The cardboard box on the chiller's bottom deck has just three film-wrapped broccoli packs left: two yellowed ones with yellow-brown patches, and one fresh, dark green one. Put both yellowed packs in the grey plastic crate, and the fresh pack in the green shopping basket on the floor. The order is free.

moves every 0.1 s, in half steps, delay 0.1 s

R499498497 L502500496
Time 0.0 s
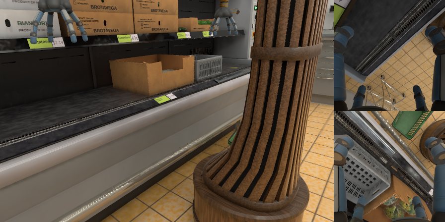C519 R607503714500600500433500426195t500390679i609500679m500609679r391500679e693409658 L386501510500600500568500574195t500610679i610500679m500390679r390500679e481424553

R496496507501506503500t500506500i494500500m500494500r506500500 L515506485502496501500
R489494521502518505500t500512500i489500500m500489500r511500500 L536518467504490500500
R485494533503526508500t500511500i489500500m500489500r511500500 L555530450505486498500
R480492539504530509500t500509500i489500500m500489500r511500500 L568536439505480498500
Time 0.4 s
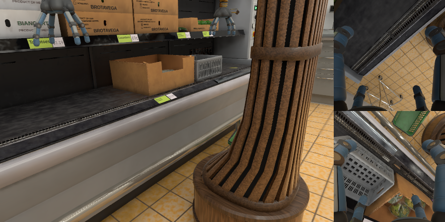C519 R605503718497600500426498433182t500400679i601500679m500601679r399500679e692410659 L391503506500600502564499577195t500610679i610500679m500390679r390500679e483426553

R478492543506534510500t500506500i489500500m500489500r511500500 L575536435507478499500e522524496
R477492544505534512500t500505500i489500500m500489500r511500500 L577534430505478498500e521522495
R477492544505532512500t500505500i489500500m500489500r511500500 L578528428503478499500e522524493
R479492545506532510500t500507500i489500500m500489500r511500500 L578524428503480499500e522524493
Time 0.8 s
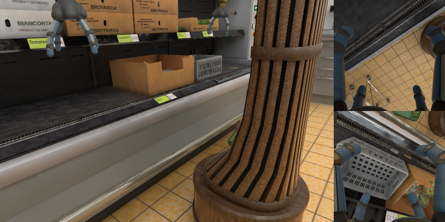C519 R600502728490599505412493453160t500408679i588500679m500588679r412500679e688414659 L408511491499600506550495587195t500610679i610500679m500390679r390500679e488432552

R480492543508532511500t500508500i489500500m500489500r511500500 L576518427502480501500e520522492
R478492543507534513500t500508500i489500500m500489500r511500500 L576512424499480502500e518520491
R478492543506532510500t500508500i489500500m500489500r511500500 L577506423497480501500
R479492541506530510500t500509500i489500500m500489500r511500500 L577500423496480503500
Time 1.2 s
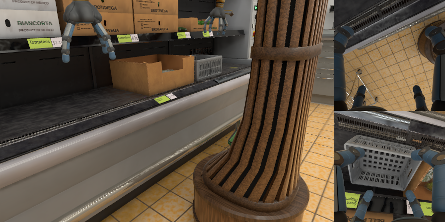C519 R595500739484598512404487477137t500417679i574500679m500574679r426500679e683418660 L425514475496600506536496593195t500610679i610500679m500390679r390500679e493437551

R481494533504526509500t500509500i488500500m500488500r512500500 L575496426496482503500
R488494523503520506500t500509500i488500500m500488500r512500500 L570492431496484503500
R493494510503510504500t500510500i488500500m500488500r512500500 L555492443495486502500
R497496501t500511500i487500500m500487500r513500500 L537494459496490500500
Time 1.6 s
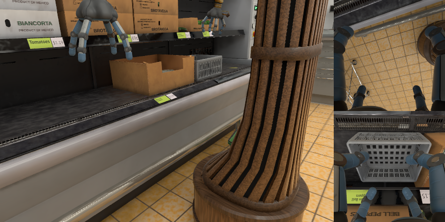C519 R591499746481597517402482494112t500429679i560500679m500561679r439500679e678420661 L441513460493600502523499597195t500610679i610500679m500390679r390500679e497442548

Rt500512500i487500500m500487500r513500500 L519496476497496501500
Rt500512500i487500500m500487500r513500500 L508498489
Rt500513500i487500500m500487500r513500500 L502500496
Rt500513499i488500499m500488499r512500499
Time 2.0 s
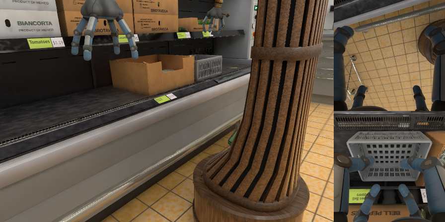C519 R591499746481597517402482494082t500444679i545500679m500545679r455500679e678421661 L445512456492600500520501598195t500610679i610500679m500390679r390500679e498443547

Rt500513499i494500499m500494499r506500499
Rt500513500i495500500m500495500r505500500
Rt500508500i499500500m500499500r501500500
R501494494t500507497i485500495m500485495r515500495 L500500496
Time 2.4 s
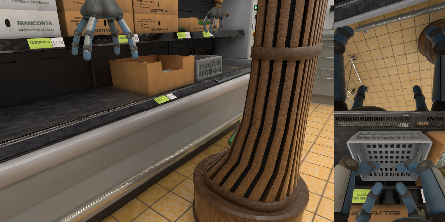C519 R591499746481597517402482494056t500460679i536500679m500536679r464500679e678421661 L445512456492600500520501598195t500610679i610500679m500390679r390500679e498443547

Rt500502500i499500500m500499500r501500500
Rt500507498i491500497m500491497r509500497 L500500496
Rt500515494i483500491m500483491r517500491
Rt500500501i505500501m500505501r495500501
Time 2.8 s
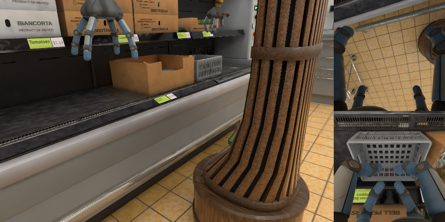C519 R591499746481597517402482494041t500467677i528500677m500528677r472500677e679421660 L445512456492600500520501598195t500610679i610500679m500390679r390500679e498443547

Ri510500504m500510504r490500504
R500502496 L500506496
R500512496e497510505 L500516496e494508503
R501522498e499524506 L501526498e493522505
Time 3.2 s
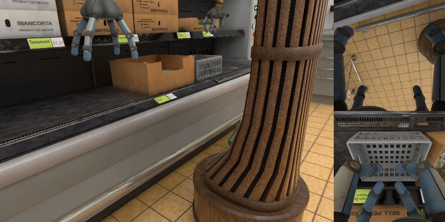C519 R591500746481597517402482494048t500466679i533500678m500533678r467500678e678421660 L445513455492600500520501598195t500610679i610500679m500390679r390500679e498443547

R501532498e498536504 L501536498e498536504
R499540497e495542502 L499544497e502540501
R499550497e493546501 L499552497e503542499
R499544497e495544502 L501548498e502542501
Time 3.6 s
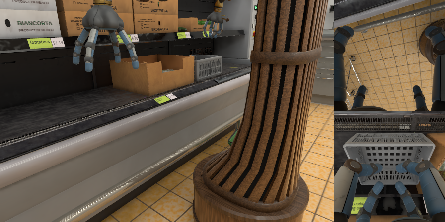C519 R591509746481597517402482494049t500465679i534500679m500534679r466500679e679428661 L445522456492600500520501598195t500610679i610500679m500390679r390500679e497450547

R500540496e496542503 L501544498e502542501
R502538496e496542503 L499542497e502540501
R502540496e495542502 L500542496e500540500
R501536498e496540503 L502538496e499538502
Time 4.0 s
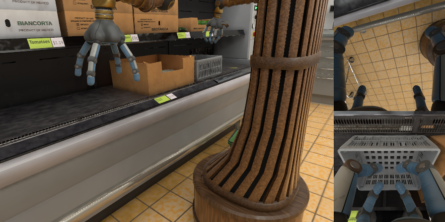C519 R591519746481597517402482494049t500465679i534500679m500534679r466500679e678438660 L445532456492600500520501598195t500610679i610500679m500390679r390500679e497460547

R499536497e496540503 L501538498e499540502
R499536497e496540503 L499540497e502542501
R499538497e496540503 L499542497e500540500
R501538498e496540503 L501542498e499538502
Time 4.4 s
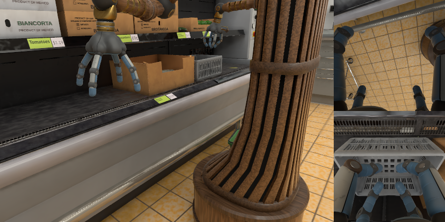C519 R591529746481597517402481494049t500465679i534500679m500534679r466500679e678449661 L445542456492600500520501598195t500610679i610500679m500390679r390500679e497471547

R502540496e496542503 L501542498e502540501
R500538496e496540503 L499540497e502540501
R499536497e496540503 L499540497e499538502
R501536498e496540503 L501540498e499540502
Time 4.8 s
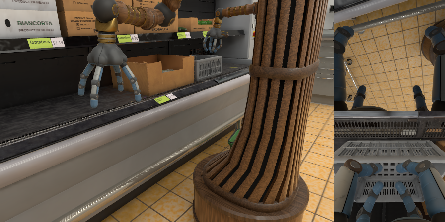C519 R591537746481597517402482494049t500465679i534500679m500534679r466500679e678456660 L445550456492600500520501598195t500610679i610500679m500390679r390500679e497478547

R501538498e496542503 L501542498e500542500
R499536497e496540503 L499538497e500540500
R499526497e498536504 L499530497e497536501
R499514497e500524504 L502518496e496526503
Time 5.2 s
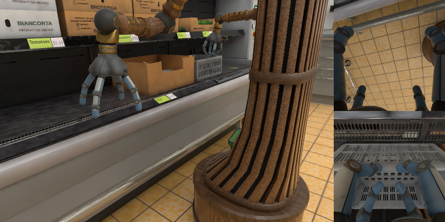C519 R591546746481597517402482494049t500465679i534500679m500534679r466500679e678465661 L445559456492600500520501598195t500610679i610500679m500390679r390500679e497487547

R501504498 L502508496e499512502
Le502500501
hold
R500500496
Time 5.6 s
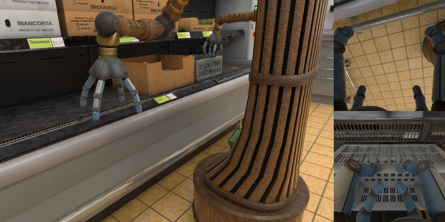C519 R591547746481597517402482494049t500465679i534500679m500534679r466500679e679468661 L445560456492600500520501598195t500610679i610500679m500390679r390500679e497491547

hold
R499502497
R499518497
R499536497
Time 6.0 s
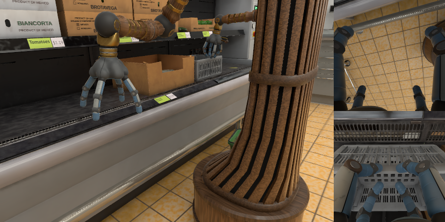C519 R591548746481597517402482494049t500465679i534500679m500534679r466500679e679468661 L445560456492600500520501598195t500610679i610500679m500390679r390500679e497490547

R500546500503502499500
R500544500
R501538498
R501530498
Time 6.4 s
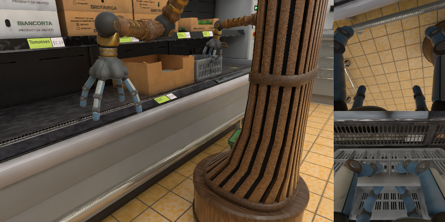C519 R591558746481597518402482495049t500465679i534500679m500534679r466500679e676472659 L445560456492600500520501598195t500610679i610500679m500390679r390500679e497490547

R501516498
hold
hold
Rt500503500i498500500m500498500r502500500
Rt500505500i496500500m500496500r504500500
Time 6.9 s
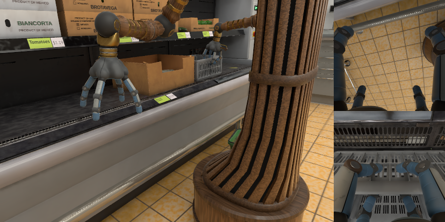C519 R591562746481597518402482495049t500465679i534500679m500534679r466500679e675474659 L445561456492600500520501598195t500610679i610500679m500390679r390500679e497490547

Rt500505500i495500500m500495500r505500500
Rt500505500i495500500m500495500r505500500
Rt500505500i495500500m500495500r505500500
Rt500505500i495500500m500495500r505500500
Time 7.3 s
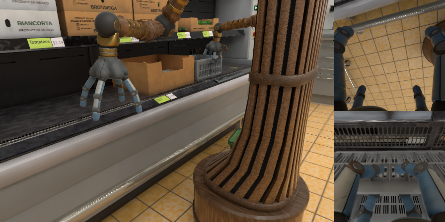C519 R591562746481597518402482495038t500472679i529500679m500529679r471500679e675474659 L445561456492600500520501598195t500610679i610500679m500390679r390500679e497490547

Rt500505500i495500500m500495500r505500500
Rt500505500i495500500m500495500r505500500
Rt500505500i495500500m500495500r505500500
Rt500505500i495500500m500495500r505500500
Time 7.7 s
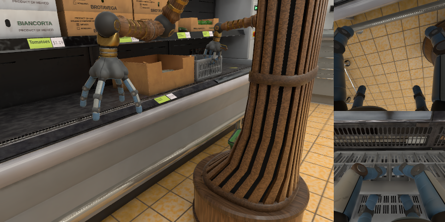C519 R591562746481597518402482495027t500477679i524500679m500524679r476500679e675474659 L445561456492600500520501598195t500610679i610500679m500390679r390500679e497490547

Rt500499500i494500500m500495500r505500500
Ri500500499m500495500r505500500
Rt500499499i501500499m500494500r506500500
Rt500501499i498501499m500499499r502500499
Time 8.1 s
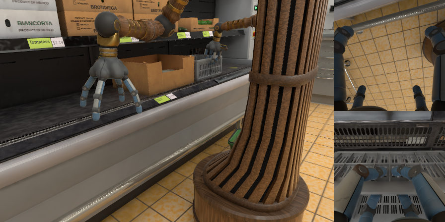C519 R591561746481597518402482495021t500478679i521499680m500519679r481500680e675474659 L445561456492600500520501598195t500610679i610500679m500390679r390500679e497490547

Rt500513493i480501490m500483489r517500489
Rt500522487i467501479m500471479r529500479
Rt500522487i466501478m501470479r530499479
Ri472506482m503471480r529496480
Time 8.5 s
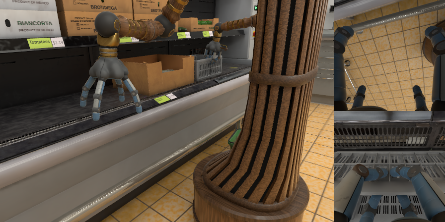C519 R591562746482597518402482495012t500483677i513494676m498514677r486503677e674474659 L445561456492600500520501598195t500610679i610500679m500390679r390500679e497491547

Rt500521487i473509481m504467476r532495476
Rt500524484i469510477m504464472r536495472
Rt500527481i466511473m504461467r539495467
R499492497r539494468
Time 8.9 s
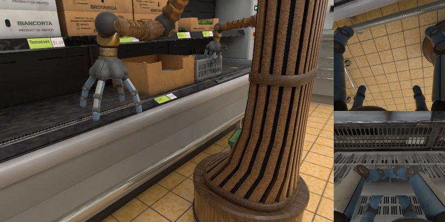C519 R591562746482597518402482495011t500484676i512494675m497514677r486503677e674474659 L445561456492600500520501598195t500610679i610500679m500390679r390500679e497491547

R502474496i466512473
R506458492t499526482r539493467e519484503
R519456481t499525482i466513473m505460467
R532462469
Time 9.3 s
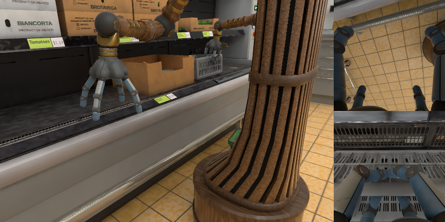C519 R592557745482597517402483495010t500485676i512494675m497514677r486504677e676472659 L445561456492600500520501598195t500610679i610500679m500390679r390500679e497491547

R546474456t499525482i466515473r540491466
R556486448t499524483i467516473m506459465
R559492443t499524483i467517473r541490465
R558492445t499524483e557508442
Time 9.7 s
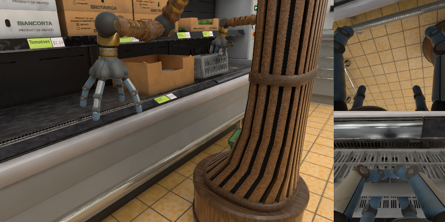C519 R602554736483597517402483495010t500485676i512494675m496515677r485504678e687473652 L445560456492600500520501598195t500610679i610500679m500390679r390500679e497491547

R556494446t498524483i467518473r540489466e555504443
R554496449t498524483i467519473e548506444
R545500458t498524483i467520473m507458464e538506450
R536504467t498524483r541488465e535490468
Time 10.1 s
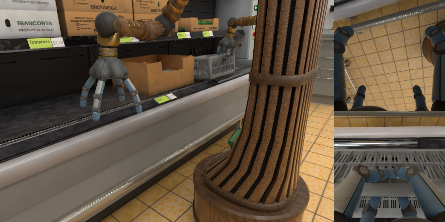C519 R614554724483597517402483495010t500485676i512494675m496515677r485504678e698474639 L445561455492600500520501598195t500610679i610500679m500390679r390500679e497491547

R526508471t498524484i467521473e540458496
R524508476t498523484i467522473r541487465e540442510
R515500485t498523484e523462508
Rt498523484i467523473m507458463r541486465e509488500
